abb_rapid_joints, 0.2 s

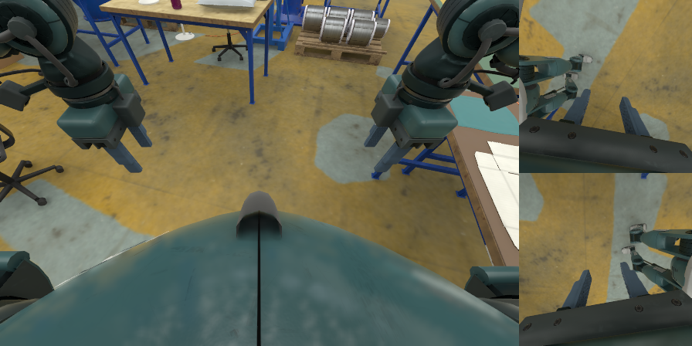R joints 99 61 -85 129 -78 97 -21, 341 -219 1141, 1 0 -100, -100 -1 -1, 50. L joints 115 61 -102 129 -75 91 -22, 339 221 1143, 1 1 -100, 100 1 1, 50. Torso joints 503. Base. Head 0 55. Camera 101 0 1420, 57 0 -82, 0 -100 0
T_ROB_R: MoveAbsJ [98.9,60.9,-84.6,129.1,-78.5,97.2,-21.2], vmax, fine, tool0;
T_ROB_R: g_MoveTo 49.8;
T_ROB_L: MoveAbsJ [114.5,60.7,-101.5,129.4,-74.9,90.5,-21.7], vmax, fine, tool0;
T_ROB_L: g_MoveTo 50.3;
Set_torso [502.8];
Set_base [0.0,0.0,0.0];
Set_head [-0.1,55.1];

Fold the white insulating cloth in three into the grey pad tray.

T_ROB_R: MoveAbsJ [98.9,60.8,-84.7,128.9,-78.5,97.2,-21.3], vmax, fine, tool0;
T_ROB_L: MoveAbsJ [114.4,60.6,-101.6,129.2,-75.0,90.5,-21.9], vmax, fine, tool0;
Set_base [55.7,3.0,-2.9];
Set_head [0.0,55.1];
